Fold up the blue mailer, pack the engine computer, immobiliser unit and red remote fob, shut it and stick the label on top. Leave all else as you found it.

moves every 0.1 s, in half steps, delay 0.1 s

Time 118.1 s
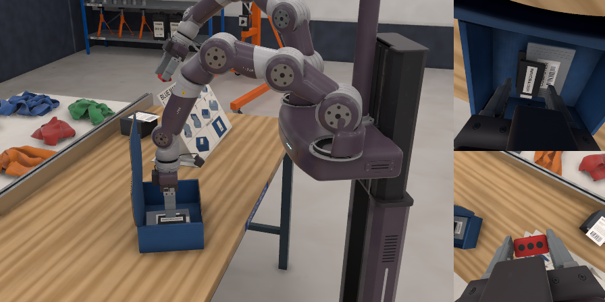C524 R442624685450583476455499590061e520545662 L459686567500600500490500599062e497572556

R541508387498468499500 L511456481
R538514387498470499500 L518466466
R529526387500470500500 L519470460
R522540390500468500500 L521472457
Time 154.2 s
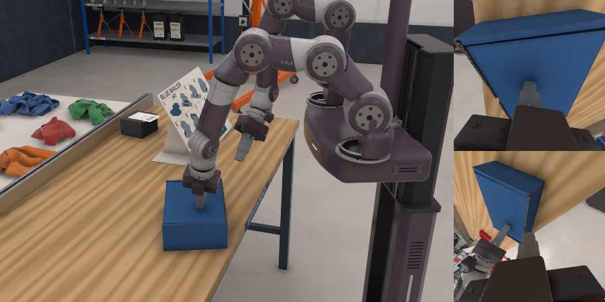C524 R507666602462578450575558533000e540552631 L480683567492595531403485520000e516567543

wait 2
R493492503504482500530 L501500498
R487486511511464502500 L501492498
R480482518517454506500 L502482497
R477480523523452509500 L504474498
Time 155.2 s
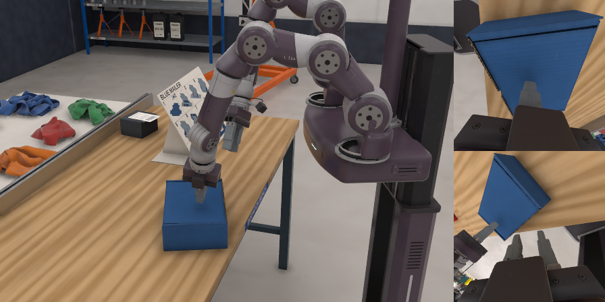C524 R500660610479587455544549575030e537544633 L481678566492595531403485521000e518562543

R452466544543456521500 L512476472495534504500
R453464542543458521500 L513480471494538506500
R452464544543460521500 L515486467492542505500
R450464544543462521500 L516488465492542505500
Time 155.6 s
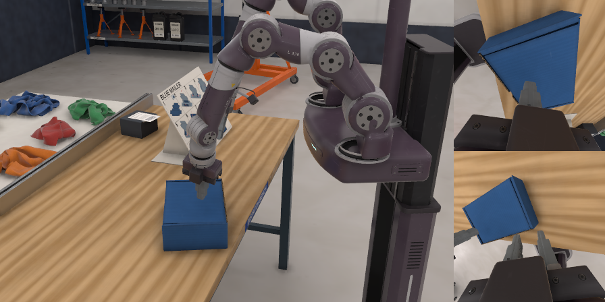C524 R489653619477594476509527596030e538538631 L482673561496596529411483543000e520558540

R450464544542462523500 L516492465492542505500
R450462544541464525500 L516492463492544505500
R449460542536466529500 L516492463492544505500
R448462539531468533500 L516492463492544505500
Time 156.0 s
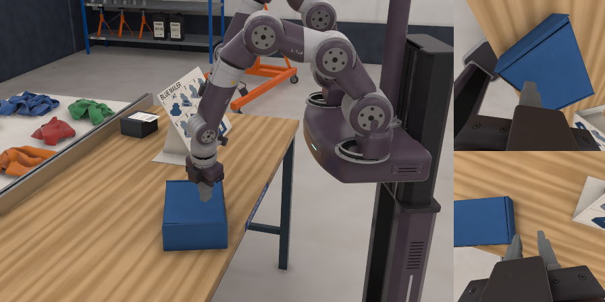C524 R478645629465593497480496598030e538533629 L485671553500597524430483569000e521556536

R447462541529468537500 L516492463492544505500
R449460542529468537500 L516492463494542506500
R448458543532470536500 L516492463494542506500
R448456543535472535500 L515492464492544505500
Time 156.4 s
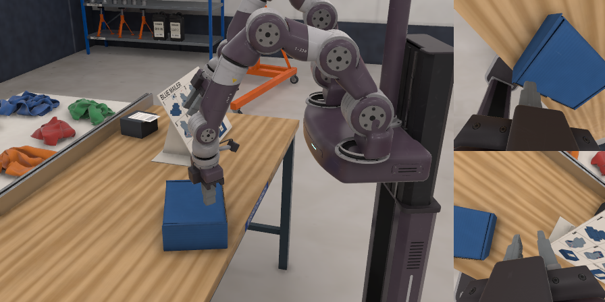C524 R466637637442582505462468587030e540533631 L488669545503598519457484589000e523554533

R449456542539474533500 L515492464492544505500
R450458540540476531500 L513492463492542505500
R452458541540478531500 L515492464492542505500
R453456539541480532500 L515492464492544505500
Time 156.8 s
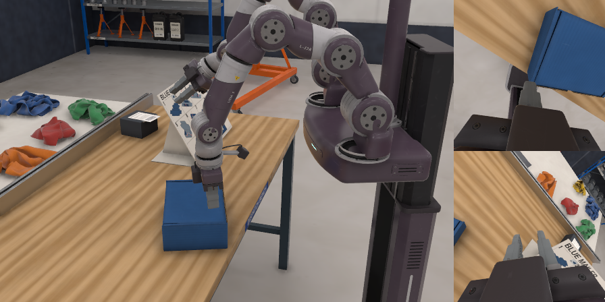C524 R454628646424564510457438565030e539534633 L491668538504599513487488598000e525552531

R458458535542480530500 L513492468491544506500
R462464531541480529500 L510494471491544506500
R467466527541480529500 L508494475492542505500
R471470525542482528500 L507494476492542505500
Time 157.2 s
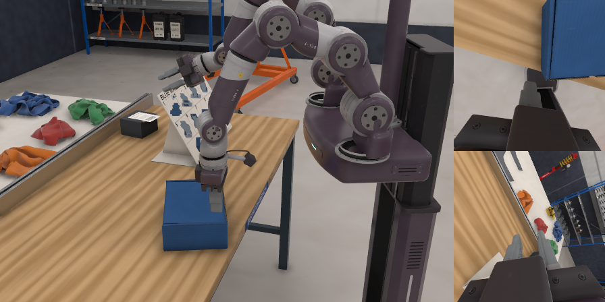C524 R445619653410542513465414537030e535537637 L493666531503600506520493598000e527550529

R477474519543484526500 L505494480492542505500
R482478515539486524500 L506496483492542505500
R491486506523490516500 L506498490496526502500
hold
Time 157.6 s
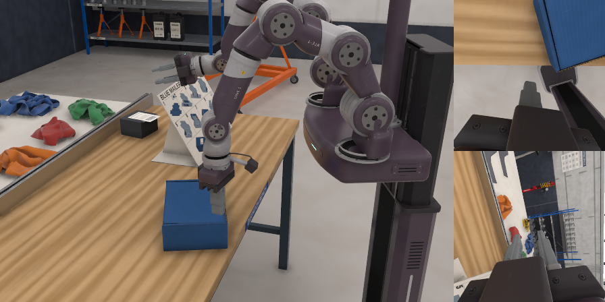C524 R439614657403521510480402505030e530542641 L494666526500600500550499587000e529548529

hold
R503498499
hold
B498499501
B495496503
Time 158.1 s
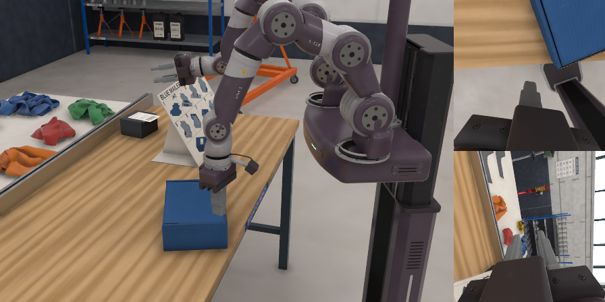C524 R438613657402518509483402502030e530543642 L494666526500600500553500585000e529548528

B492493505
L503496502499500502500 B488490507
B485487508
B481484510
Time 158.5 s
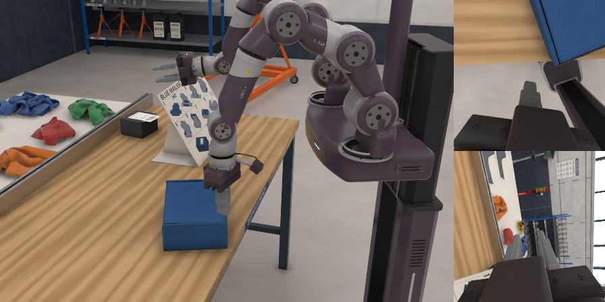C524 R440614658402518507482402502030e532543644 L498666527500600500552500586000e533548530

B478481513
B475478515
B472475516
B469472518
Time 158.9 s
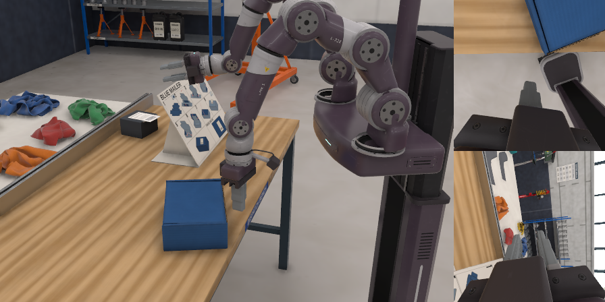C524 R446613661402518504482402501030e538543650 L508666532500600500548500587000e543548537

B466470520
B463468521
B461466523
B459463524
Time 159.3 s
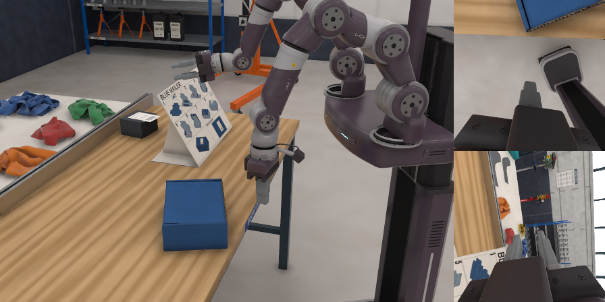C524 R455614665402518498482402500030e548543660 L525666541500600500543500590000e560548547

B456460526
B453459527
B452458528
B450455529
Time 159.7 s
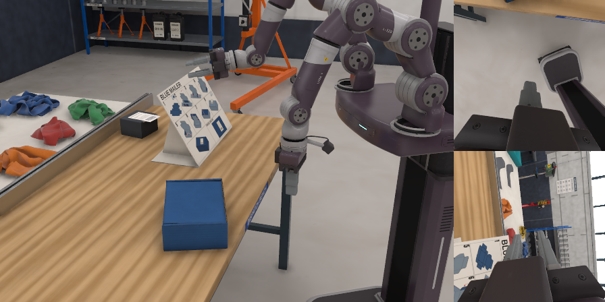C524 R466614672402518491482402499030e559543674 L545666553500600500536500593000e579548562

B448453530
B446452531
B446452532
B445451533
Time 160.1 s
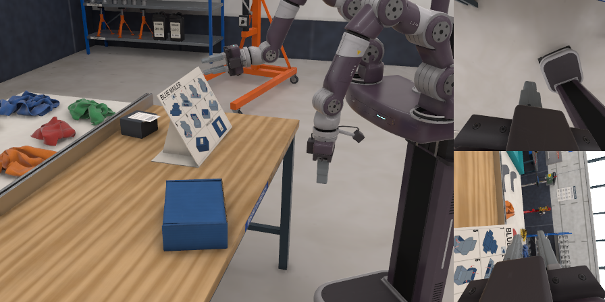C524 R479614682403518482483402497030e572543692 L568666570500600500528500596000e601548582

B444449533
B444449533
B443448534
B442448534
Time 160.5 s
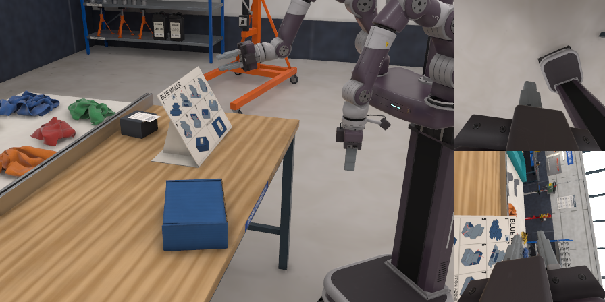C524 R492613693405518473483402495030e583543712 L591666590500600500519500598000e623548606

B442448534
B442448534
B443448533
B443448533
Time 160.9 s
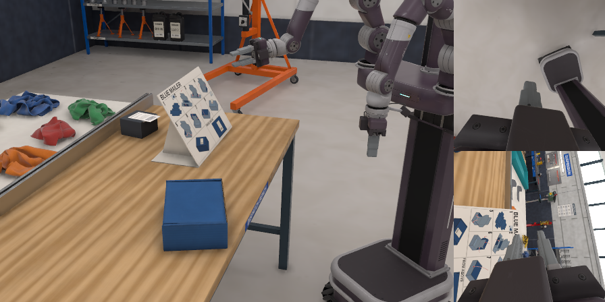C524 R504613706409518464484402494030e593543733 L613665614500600499509501600000e643548632

B444450533
L502498501 B444451533
B445451532
B447452531
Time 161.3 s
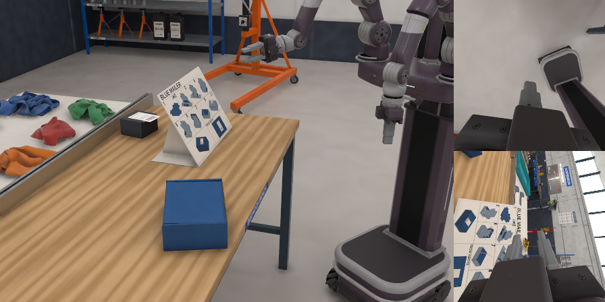C524 R515614720413518455484402492030e600543756 L632666639500600500499500600000e661548660

B450455529
B451456529
B452457528
B454459527
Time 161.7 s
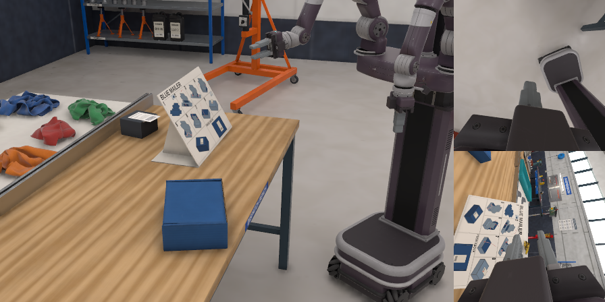C524 R523614733417518447485402491030e605543776 L647665663500600499490501600000e674548686

B457462525
B459464524
B461466522
B464468521
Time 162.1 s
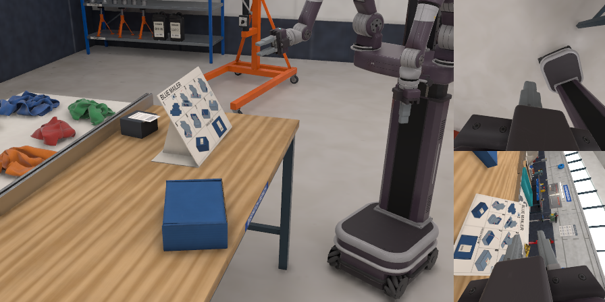C524 R529613745421518441486402490030e607543794 L659665685500600499483501598000e683548710

B467471519
B470474517
B473476516
B476479514
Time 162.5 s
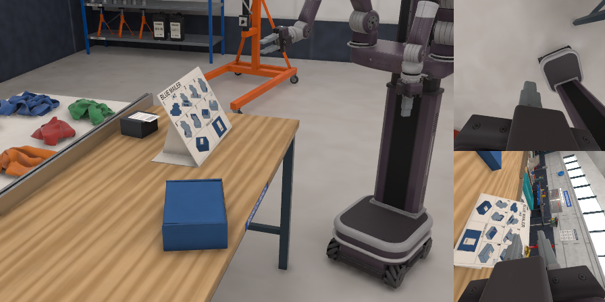C524 R533614755425518437486402489030e608543808 L666665702500600499477501597000e689548728

B479482512
B483485510
B486487509
B489491506
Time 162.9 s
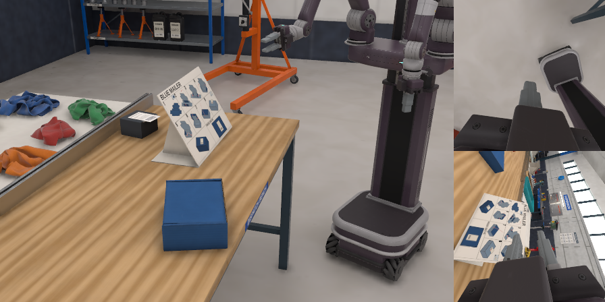C524 R535614761427518434487402489030e609543817 L670665713500600499473501596000e692548740

B493494504
B496497502
B499497502
B501492503
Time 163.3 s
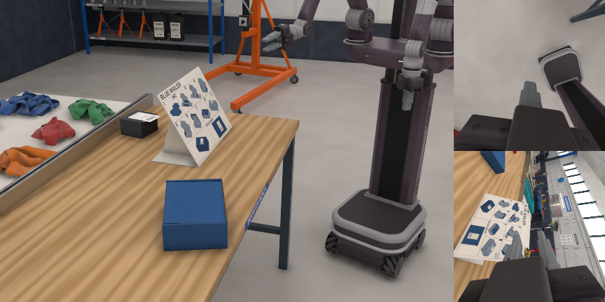C524 R536614763428518433487402488030e609543820 L671665717500600499472501596000e693548744

B502484505
B502476508
B503468510
B503460513
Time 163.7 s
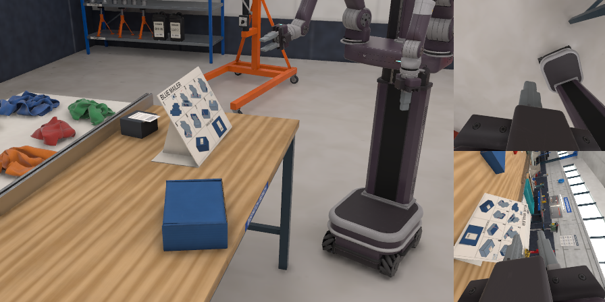C524 R533613763429518432487402488030e604543822 L668666719500600500471500596000e689548748

B504453515
B505448517
B506442519
B506438521
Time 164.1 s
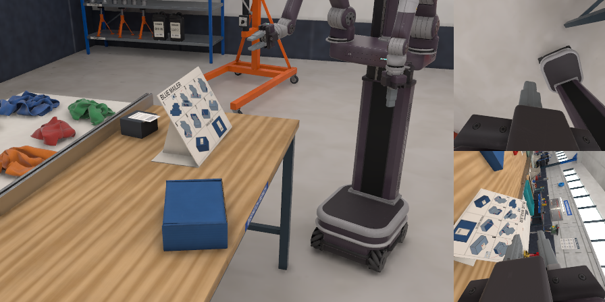C524 R520613767432518429488402487030e588543829 L657665729500600500467500594000e676548758

B506434523
B507430524
B507428524
B507428524
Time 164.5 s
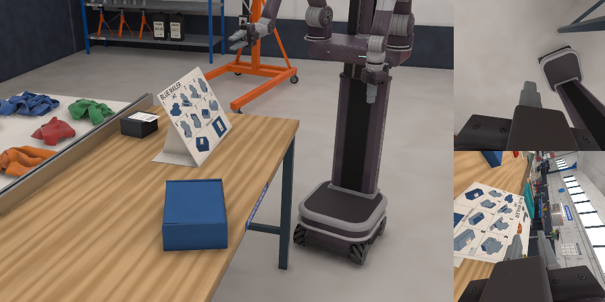C524 R500613771437518425489402487030e565543837 L640665741500600500460500592000e658548772

B507427524
B507427524
B507430523
B507433522
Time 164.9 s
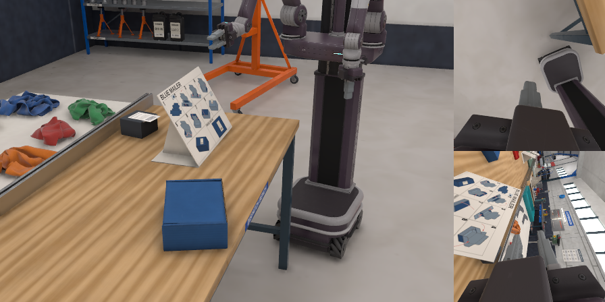C524 R478614773442518420489402486030e538543844 L620665754500600500454501589000e636548786

B506436521
B506440520
B505445519
B505452516
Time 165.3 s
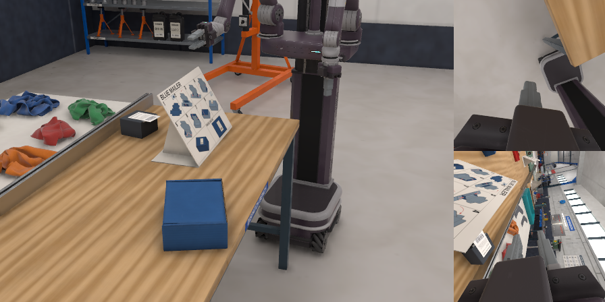C524 R459614774448518417490402485030e514543849 L601665764500600500448501586000e615548797

B504458514
B503465511
B502473509
B502481507
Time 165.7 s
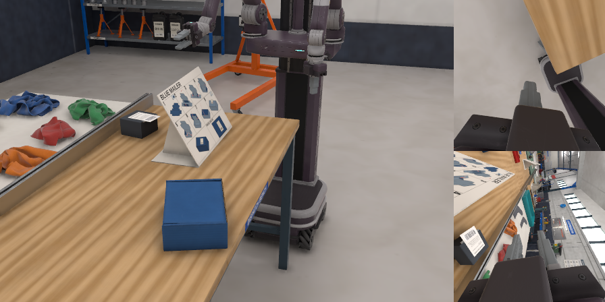C524 R446614774451518415491402485030e498543851 L589665770500600500445501583000e601548803

B501489504
hold
hold
hold
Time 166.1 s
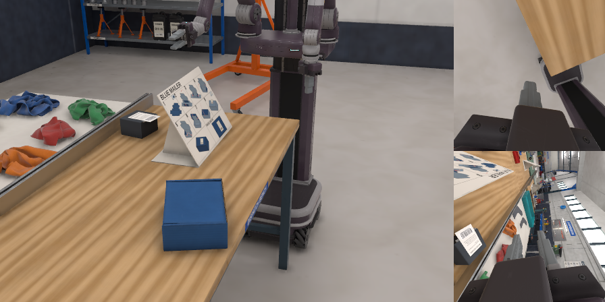C524 R442614774452518414491402485030e494543851 L585665772500600500444501583000e597548805

hold
hold
R485514498497500501500
R473532491
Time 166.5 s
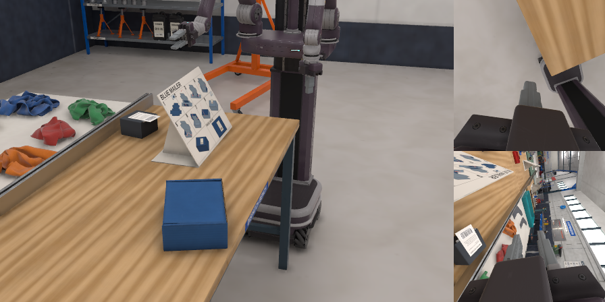C524 R442614774452518414491402485030e494543851 L585665772500600500444500583000e597548805

R460552485496500502500
R452566483496500502500
R462582486496498502500
R477592491496500502500
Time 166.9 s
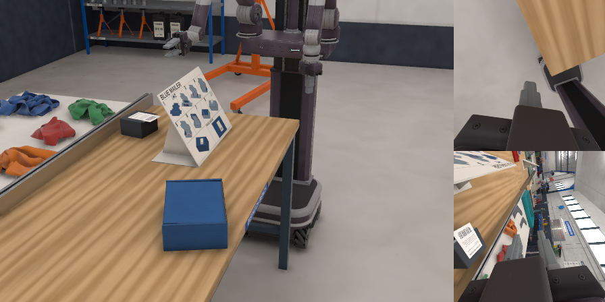C524 R435624771452515413492401487030e485554846 L585665772500600500444500583000e597548805

R491598495495500504500
R500600496
R502602497496500502500
R504604498496500502500
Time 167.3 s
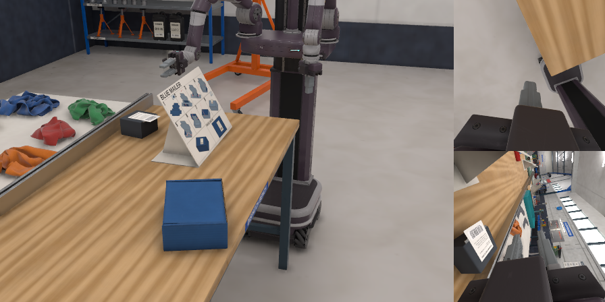C524 R431645769453512413494401490030e477573839 L585665772500600499444501583000e597548805

R504602498496500502500
R504600498496500502500
R504594498496500502500
R504586498496500502500
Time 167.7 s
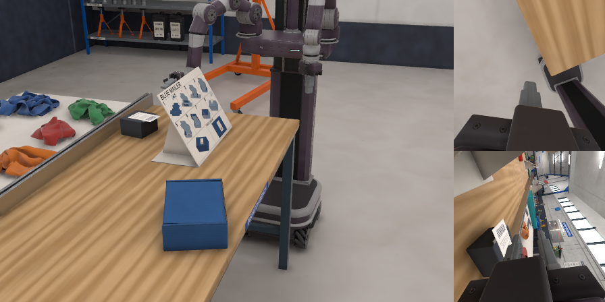C524 R431667767453509412496400493030e474596835 L585665772500600499444501583000e597548805

R503568499496500502500
R502550501
R502526501499500502500
R503508502
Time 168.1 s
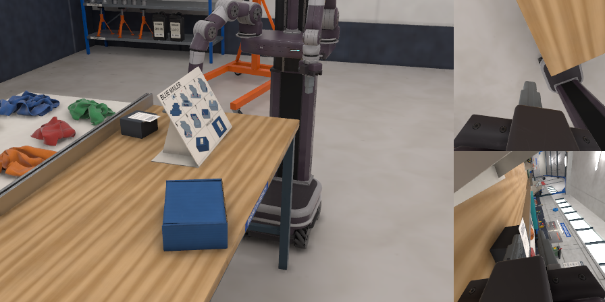C524 R432682767454506412497400495030e475613835 L585665772500600500444501583000e597548805

hold
hold
R489508479
R478516459
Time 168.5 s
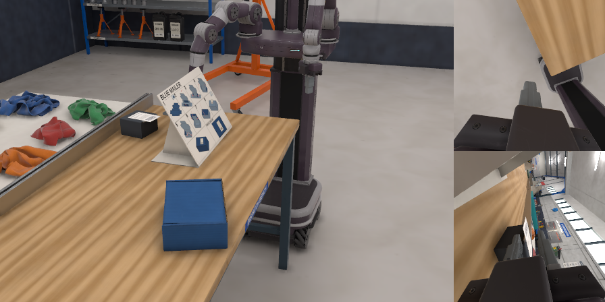C524 R432683767454505412498400495030e475615835 L585665772500600500444501583000e597548805

R475514452
R478506456
R482500464
R488498474
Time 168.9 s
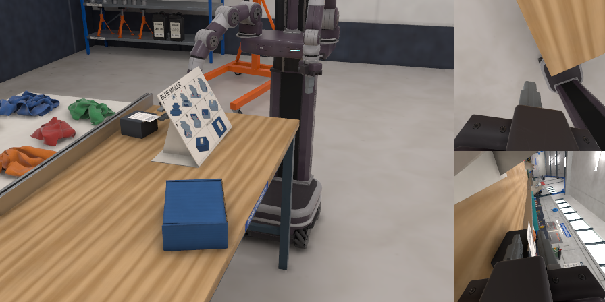C524 R427686757454505412498400496030e476622834 L585665772500600500444501583000e597548805

R494498487
hold
hold
R502496501500500500470
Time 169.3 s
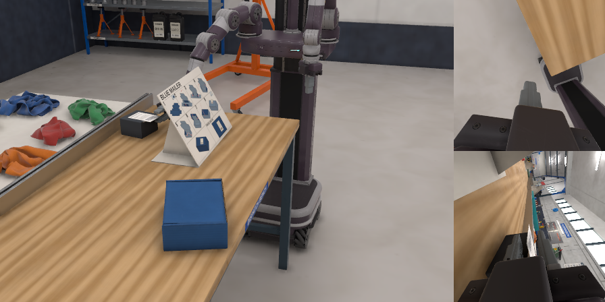C524 R425686754454505412498400495030e477625834 L585665772500600500444501583000e597548805

hold
hold
hold
hold
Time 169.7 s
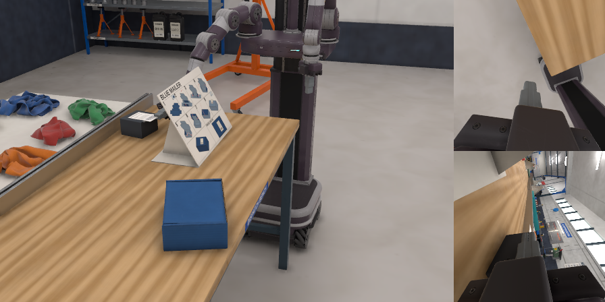C524 R425686754453505412498400495000e477625833 L585665772500600500444501583000e597548805

hold
R505492499
R509484496
R519472493
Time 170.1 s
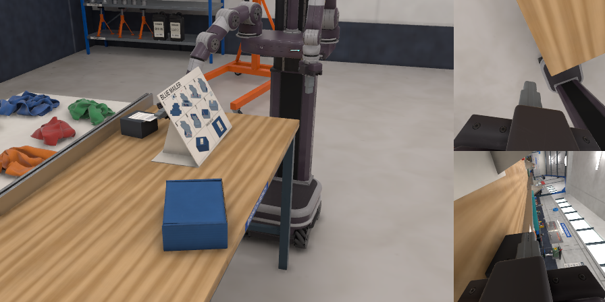C524 R425686754453505412498400495000e477624833 L585665772500600500444501583000e597548805

R524460491
R527440493501500498500
R527426498504500498500
R516410508504500498500
